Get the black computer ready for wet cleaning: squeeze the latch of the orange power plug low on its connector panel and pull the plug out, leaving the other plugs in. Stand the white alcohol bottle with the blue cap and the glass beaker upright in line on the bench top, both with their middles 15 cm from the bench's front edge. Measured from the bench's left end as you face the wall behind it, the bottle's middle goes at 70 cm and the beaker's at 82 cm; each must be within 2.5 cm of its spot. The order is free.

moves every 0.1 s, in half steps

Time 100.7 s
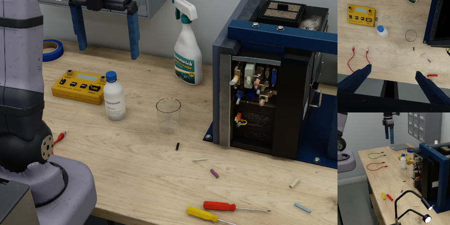C538 R453677538500600500593500464128e431595466

R500500500500500500460
R509506500504498498460
R522518499507496497460
R539532498515494493460
R555546500522490490460
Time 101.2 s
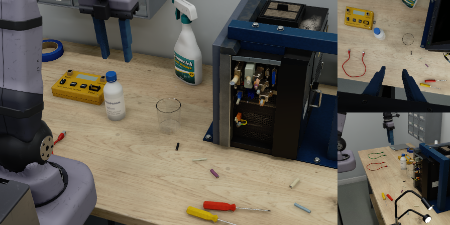C538 R460682538503600508595500467037e432595463

R570556499524486485500
R581564499524484480500
R587566498524484476500
R589568498523484474500
R588568496520484471500
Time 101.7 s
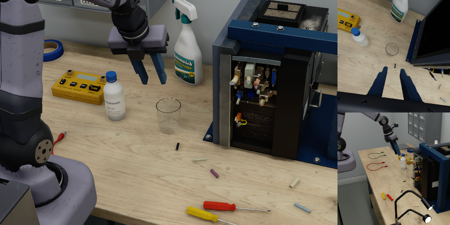C538 R480698538517594529597489479036e434594460

R588568496517484468500
R582562496514482467500
R574556493511482466500
R565548493510480465500
R559542491509478461500
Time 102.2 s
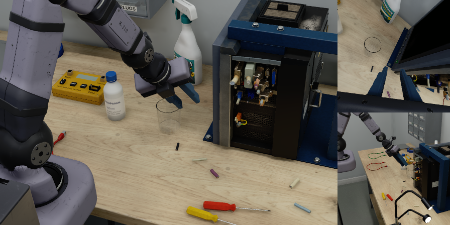C538 R502715537539579547591459495036e443598467

R558538487508480455500
R553534485506480454500
R544528487503480453500
R539524489502482451500
R537522485501484449500
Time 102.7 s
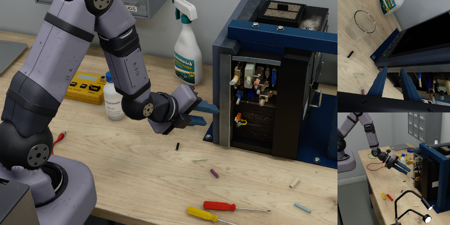C538 R515724533559556559565424508036e458608477

R536520486500486447500
R531516486499488448500
R529512487499492448500
R526508489500494452500
R517506490501498462500
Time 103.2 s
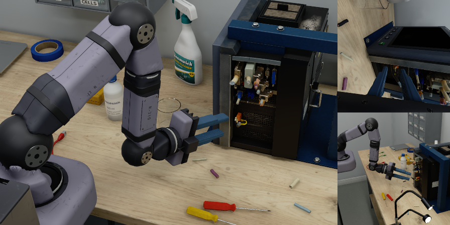C538 R523728529572526564523404513036e475631487

R512504492501500473500
hold
hold
hold
hold
R510502507506500493500
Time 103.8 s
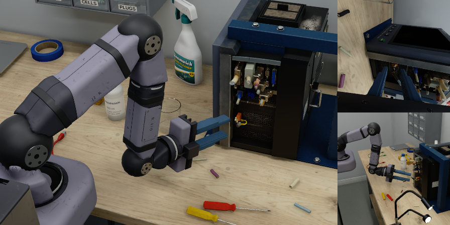C538 R524728528574519564515402513036e478639489

R520504515511500486500
R528506523515500485500
R531504526515500485500
R528502523510500487500
R522502519506500493500
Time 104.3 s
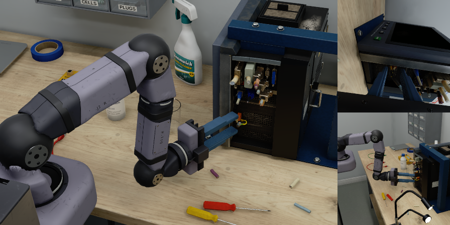C538 R531729534576502565502400501036e481652491

R518500516503500497500
R515500515
R509500509
hold
R500500500
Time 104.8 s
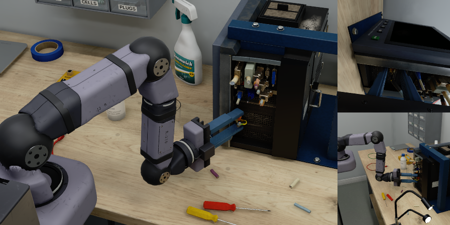C538 R534729537576500565500400500036e481653491

hold
hold
R501500502
R503500503500500500464
hold
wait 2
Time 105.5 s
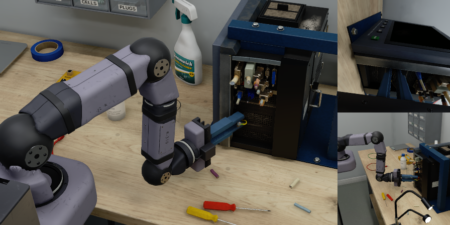C538 R534730538576499565500400499013e481654491

hold
hold
hold
hold
hold
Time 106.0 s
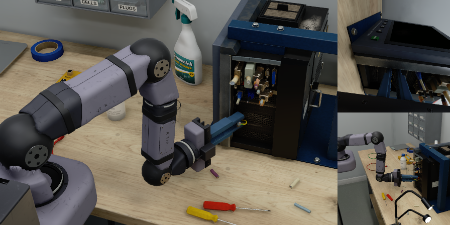C538 R534730538576499565500400499013e481654491

R500498500
hold
hold
hold
R498498496
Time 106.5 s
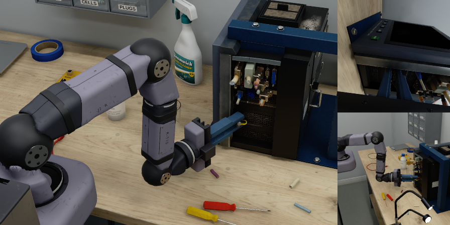C538 R534730538576499565500400499013e481654491

R497498493
R495498489
R493498485
R492498482
R493500485
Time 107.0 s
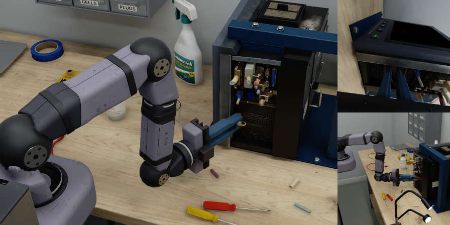C538 R533729535576500565500400500012e482653490

R498504490
R498502490
hold
R498500496
hold
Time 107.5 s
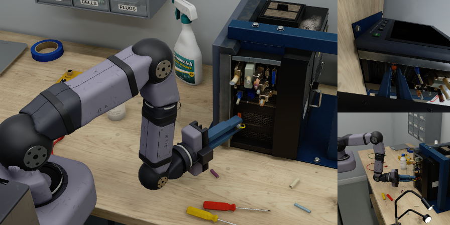C538 R533729533576500565500400500012e483653489

hold
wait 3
R498502501
hold
hold
hold
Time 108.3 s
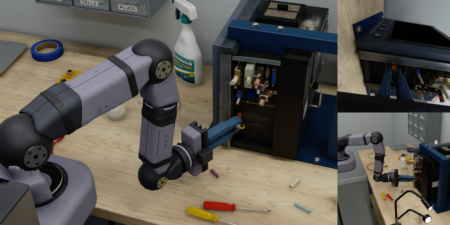C538 R533730533576500565500400500012e483653490

R493502490495500509500
R485506481490502517500
R483510472486504528500
R483514468482508539500
R491518469482512543500
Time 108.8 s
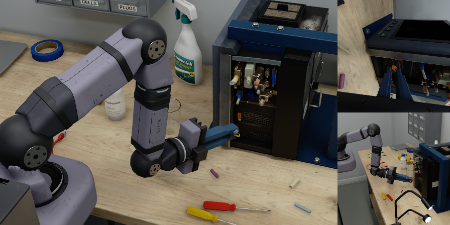C538 R529732527575526560525404511012e480640487

R499522472483516545500
R506522475485520546500
R508522479487522545500
R509520481492524545500
R510520483494524544500
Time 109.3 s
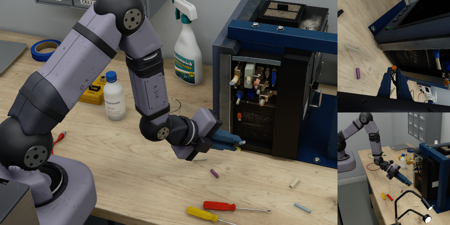C538 R531738521567562542564424511012e471620481

R510520483495526544500
R508518483498528545500
R506518484500528544500
R506518484502528543500
R504518485502526543500
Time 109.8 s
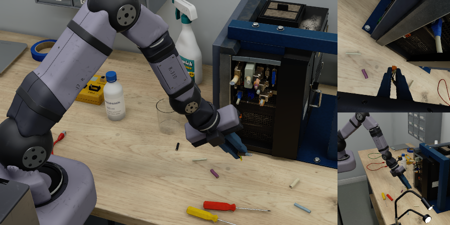C538 R533742517545585527589456491012e469616476

R502518484502526543500
R501522487504526542500
R500524489505526541500
R500530491505524540500
R501534493505520535500
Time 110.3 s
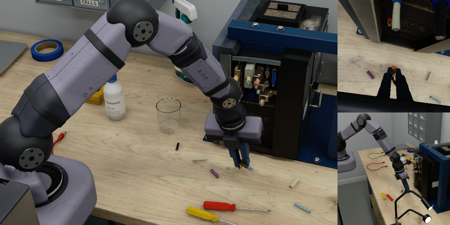C538 R533749514515596523594493468012e477622473

R500536496504512523500
R499532498
R497518499
R500506500
R500502500500500500500
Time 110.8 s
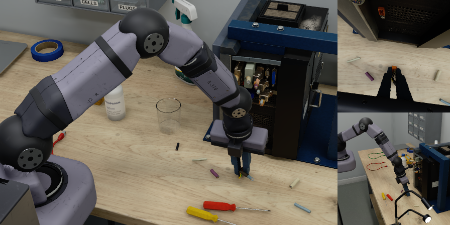C538 R533754513510597524593500464012e482628473

hold
R500502500500500500530
hold
hold
hold
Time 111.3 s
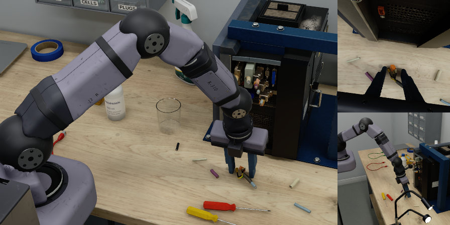C538 R533754513510597524593500464042e482628473

R500496500
R498482496500502500500
R496464491500504500500
R491440489500506500500
R481424491500510500540
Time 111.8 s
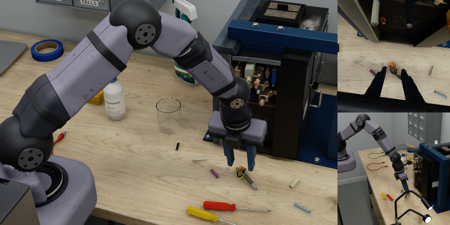C538 R532744512511596524592500461042e478622471

R457430511502516499540
R432446535502520499540
R421464553502522499529
R419476563502524499500
R422482566503522501500
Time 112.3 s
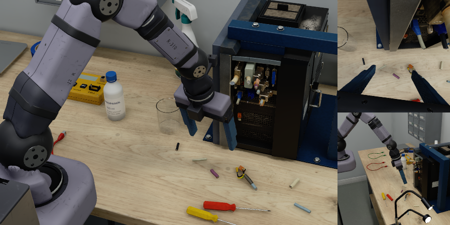C538 R515733522516596523584499445104e462609473

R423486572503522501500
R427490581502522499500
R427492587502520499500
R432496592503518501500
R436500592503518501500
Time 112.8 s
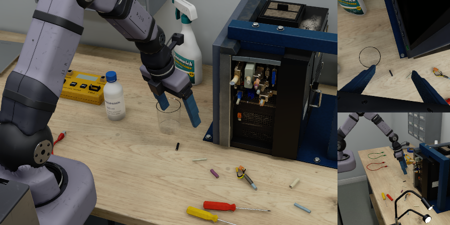C538 R493730546522595521571499429104e450608484

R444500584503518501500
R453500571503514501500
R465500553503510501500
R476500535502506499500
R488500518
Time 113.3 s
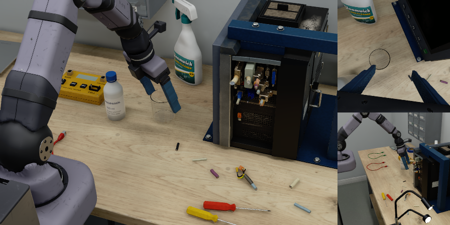C538 R483730561524595519563499422104e444613493

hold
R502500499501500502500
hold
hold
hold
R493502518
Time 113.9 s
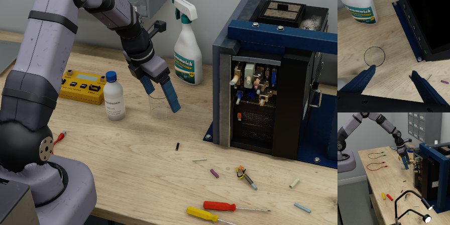C538 R483730562524595519563500422104e444614493

R487504539
R480508557
R477508567
R480506559
R486504543
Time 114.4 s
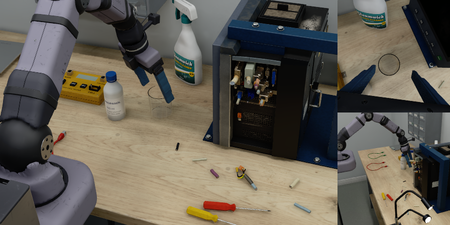C538 R478732574524595519563500422104e443622501

R493502523
hold
hold
hold
R503512503
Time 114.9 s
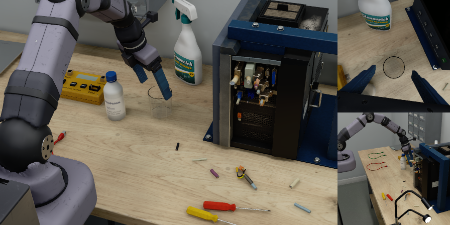C538 R477732579524595519563500422104e442624503

R507528506
R510544509
R514554511
R516558511
R514554511
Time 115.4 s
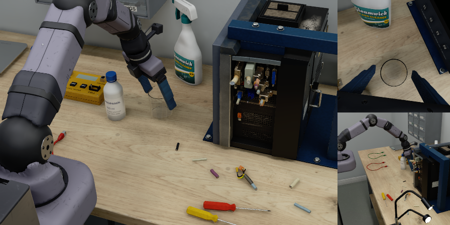C538 R480744581524595519563500422104e445632508

R510542509
R507528506
R503514503
R500506500
hold
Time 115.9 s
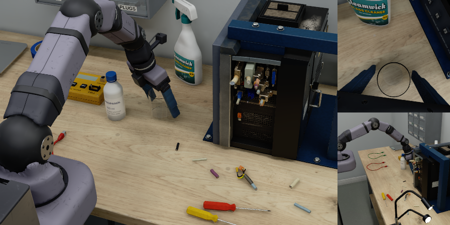C538 R482751582524595519563500422104e446638510

R500500500500500500460
hold
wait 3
R500500500500500500495
hold
hold
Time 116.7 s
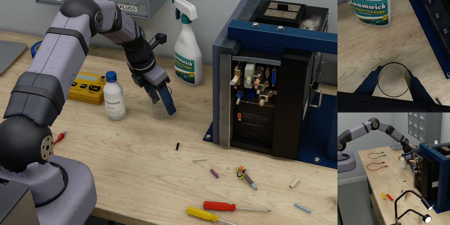C538 R482751582524595519563500422068e446638510

R499484498500502500500
R497468493500504500500
R489462470500506500500
R481468443500510500500
R474480422500514500500
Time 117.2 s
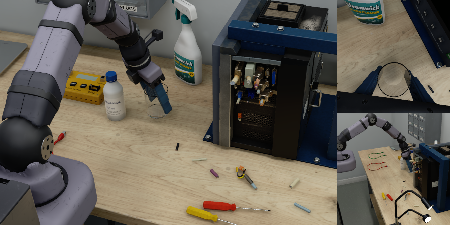C538 R479744574525595518558500418068e444629506

R468492409500516500500
R466500405498516501500
R467502403498516501500
R467502403498516501500
R467500401498516501500
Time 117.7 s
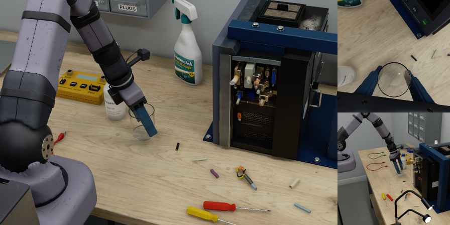C538 R470744548528595514545500411068e439615496

R467500403498516501500
R467502407498516501500
R471506416498514501500
R478510431498512501500
R483518453500508500500
